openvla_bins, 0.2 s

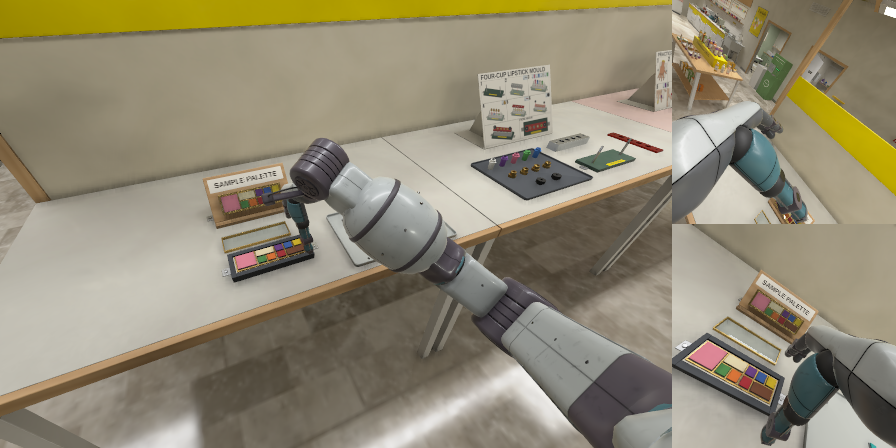R -91 11 734, 1 77 64, -39 -59 71, 119, tips 22 -13 152, 30 130 153, 6 130 154. L -281 -223 241, 15 -24 96, 99 10 -12, 119, tips 21 14 152, 30 -130 154, 6 -130 154. Head -23 40. Camera 565, 0 -76 -65

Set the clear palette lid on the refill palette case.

128 127 127 129 128 128 239 128 135 129 128 123 129 128 124 128 128 128 128 128 128 128 255 128 128 128 128 128 128 128 128 128 128 128
